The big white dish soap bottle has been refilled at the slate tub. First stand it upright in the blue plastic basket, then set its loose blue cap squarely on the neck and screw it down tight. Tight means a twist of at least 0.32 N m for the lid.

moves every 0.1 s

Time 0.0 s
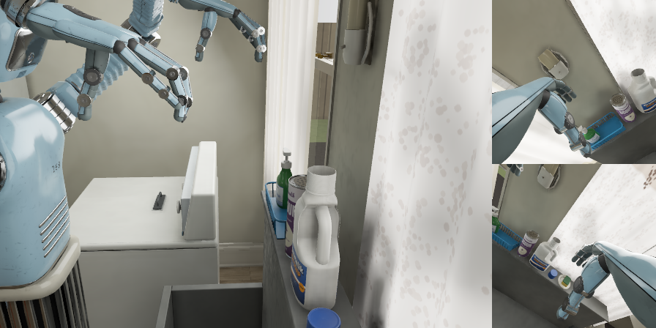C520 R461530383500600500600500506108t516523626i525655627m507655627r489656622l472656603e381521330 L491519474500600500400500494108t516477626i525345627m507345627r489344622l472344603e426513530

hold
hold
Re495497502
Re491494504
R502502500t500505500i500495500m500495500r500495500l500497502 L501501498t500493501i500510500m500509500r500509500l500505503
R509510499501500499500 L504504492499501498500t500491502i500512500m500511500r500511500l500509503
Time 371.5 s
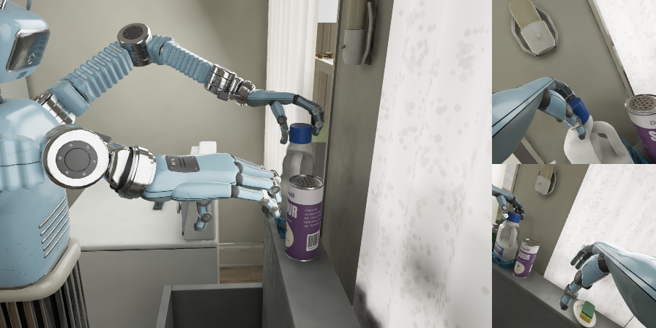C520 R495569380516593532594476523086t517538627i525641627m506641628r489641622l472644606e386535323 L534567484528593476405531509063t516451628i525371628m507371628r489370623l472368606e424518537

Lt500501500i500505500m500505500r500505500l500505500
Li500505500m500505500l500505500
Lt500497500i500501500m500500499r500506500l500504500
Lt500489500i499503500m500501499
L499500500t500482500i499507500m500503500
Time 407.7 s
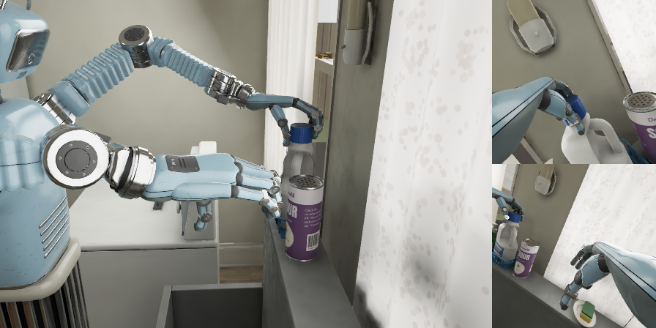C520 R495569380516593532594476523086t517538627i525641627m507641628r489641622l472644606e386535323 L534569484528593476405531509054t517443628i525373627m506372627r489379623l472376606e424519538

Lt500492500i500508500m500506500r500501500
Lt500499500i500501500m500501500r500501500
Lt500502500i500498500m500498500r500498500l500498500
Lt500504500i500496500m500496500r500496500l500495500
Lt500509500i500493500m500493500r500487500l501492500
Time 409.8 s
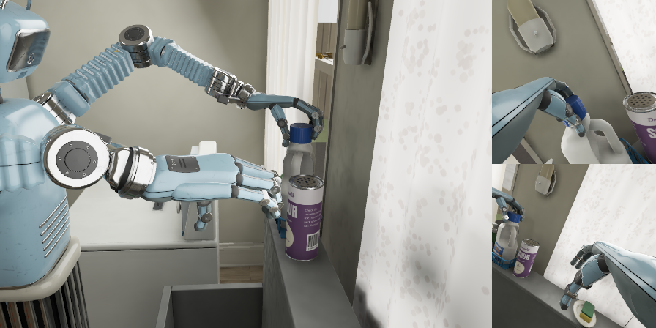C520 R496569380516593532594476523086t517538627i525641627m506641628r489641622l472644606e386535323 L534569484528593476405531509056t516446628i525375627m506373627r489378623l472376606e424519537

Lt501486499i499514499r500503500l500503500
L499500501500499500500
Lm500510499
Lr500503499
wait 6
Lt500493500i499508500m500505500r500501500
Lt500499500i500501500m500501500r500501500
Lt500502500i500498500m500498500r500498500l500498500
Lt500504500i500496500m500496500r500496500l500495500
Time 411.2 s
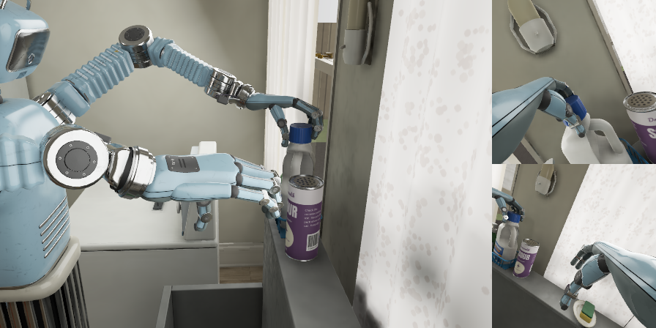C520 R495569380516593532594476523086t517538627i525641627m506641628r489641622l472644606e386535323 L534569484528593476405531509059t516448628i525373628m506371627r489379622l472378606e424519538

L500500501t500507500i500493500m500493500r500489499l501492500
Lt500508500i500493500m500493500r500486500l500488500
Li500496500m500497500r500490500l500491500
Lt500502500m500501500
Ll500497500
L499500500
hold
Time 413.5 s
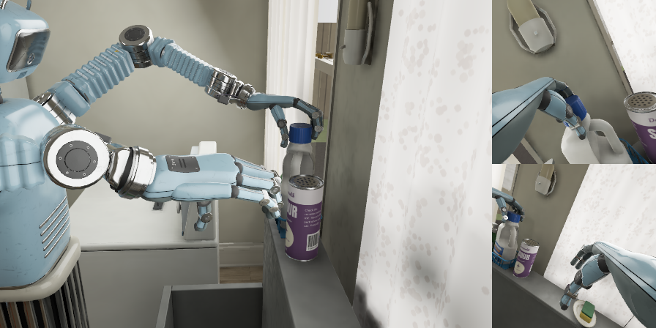C520 R496569380516593532594476523086t517538627i525641627m506641628r489641622l472644606e386535323 L534569484528593476405531509060t516451628i525375628m506374628r489375622l473372606e424519537

Lt500497500i500503500m500502500l500504500
Lt500490500i499507500m500506500
Lt500483500i499512500m500507499
hold
Lt501486499i499513499m500509499r500502500l500502500
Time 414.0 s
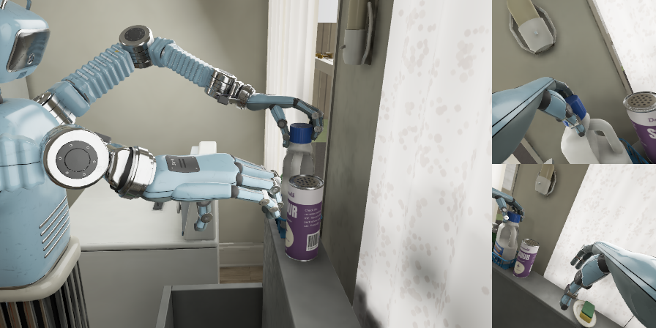C520 R495569380516593532594476523086t517538627i525641627m506641628r489641622l472644606e386535323 L534569484528593476405531509054t516445629i525376627m506374627r489379622l472376606e424519538

L499500501
hold
Li499514499m500510499r500503500
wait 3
Lt500490499i499511499m500508499
Lt500496500i500504500m500503500r500501500
Lt500501500i500499500m500499500r500499500l500499500
Lt500502500i500497500m500497500r500497500l500497500
Lt500504500i500495500m500495500r500495500l500494500
Lt500507500i500492500m500493500r500486500l500490500
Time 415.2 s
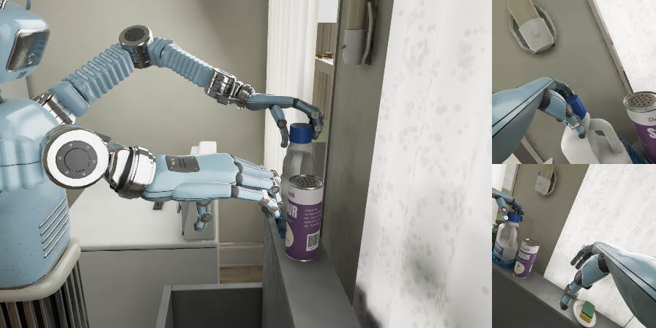C520 R495569380516593532594476523086t517538627i525641627m506641628r489641622l472644606e386535323 L534569484528593476405531509064t516450628i525371628m506369628r489377622l472373606e424519538

Lt500508500m500495500r500488500
Lt500504500i500497500m500498500l500494500
Ll500495500
Lm500501500
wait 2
Lt500497500i500505500m500505500r500505500l500505500
hold
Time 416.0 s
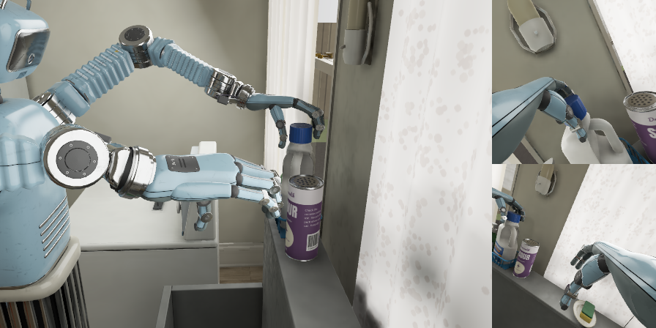C520 R495569380516593532594476523086t517538627i525641627m506641628r489641622l472644606e386535323 L534569484528593476405531509071t516455628i525367628m506368628r489367622l472364607e424519538

Lt500497500i500505500m500505500r500505500
Lt500497500i500505500m500505500r500505500l500504500
Lt500497500i500505500m500505500r500505500l500504500
Lt500497500i500505500m500499500r500505500l500504500
Lt500501500i499500500m500500499r500505500l500506500
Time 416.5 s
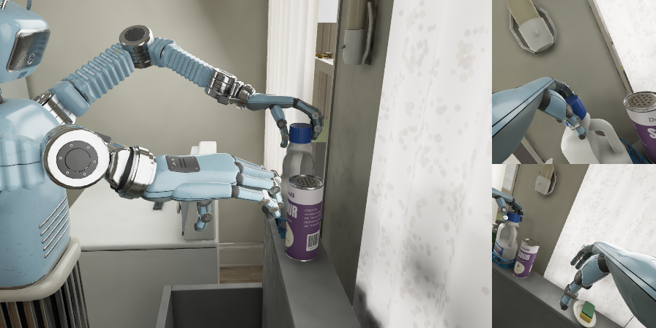C520 R496569380516593532594476523086t517538627i525641627m506641628r489641622l472644606e386535323 L534569484528593476405531509061t516451628i525375628m506373628r489376622l472372607e424519538

Lt500496500i499503500m500502499r500503500
Lt500489500i499508499m500506499
Lt500484500i499512500m500507500
hold
Lt500486499i499514499m500509499r500503500l500502500
hold
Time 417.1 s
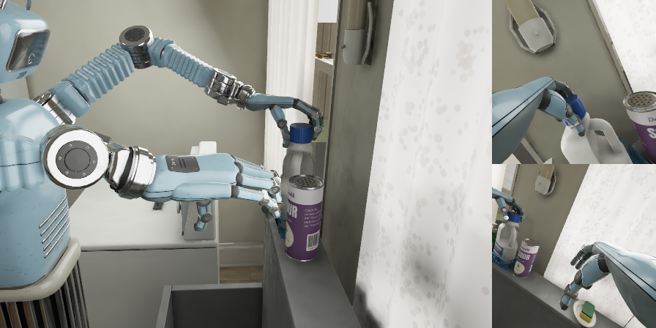C520 R495569380516593532594476523086t517538627i525641627m506641628r489641622l472644606e386535323 L534570484528593476405531509054t516445629i525375628m506373627r489380622l472377606e424520538

Lr500502500
Lt501487499r500503500
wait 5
L499499501
hold
hold
Lt500493500i499508500m500505500r500501500
Lt500499500i500501500m500501500r500501500
Lt500502500i500498500m500498500r500498500l500498500
Lt500504500i500496500m500496500r500496500l500495500
Lt500507500i500492500m500493500r500489499l500490500
Lt500508500i500492500m500494500r500486500l501492500
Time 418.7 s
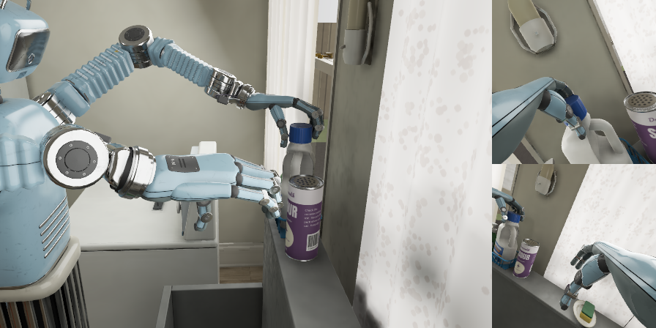C520 R495569380516593532594476523086t517538627i525641627m506641628r489641622l472644606e386535323 L534569484528593476405531508068t516452628i525369628m506368627r489373622l472371607e424519538

Lt500505500i500495500m500497500r500490500l501494500
Lt500502500i500499500l500494499
Lt500500499i500501500m500501500
hold
Ll500499500
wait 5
L500500499
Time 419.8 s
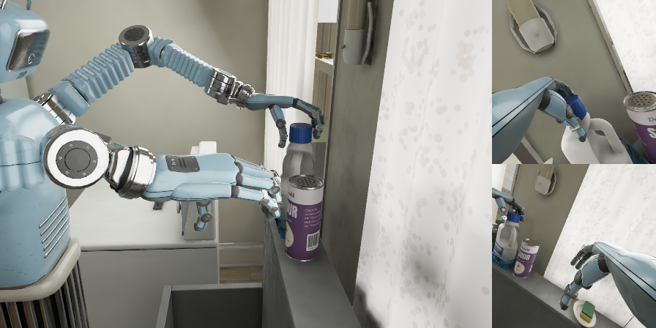C520 R495569380516593532594476523086t517538627i525641627m507641628r489641622l472644606e386535323 L534569484528593476405531509072t516455628i525367628m506367627r489366622l472363606e424519538

hold
L500500500
hold
Lt500495500i500504500m500505500r500505500l500505500
hold
Lt500495500i500504500m500505500r500505500l500505500
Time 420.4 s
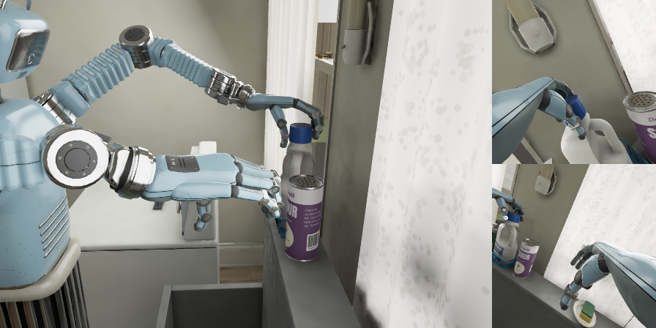C520 R495569380516593532594476523086t517538627i525641627m506641628r489641622l472644606e386535323 L534570484528593476405531509064t516451628i525370628m506371627r489371622l472368606e424519538

Lt500495500i500505500m500505500r500505500l500505500
Lt500501500m500505500r500505500l500505500
Lt500501500i500505500m500499500r500505500l500505500
Lt500497500i500501500m500501500
Lt500489501i499504500m500502500
Lt500483500i499508500m500506500
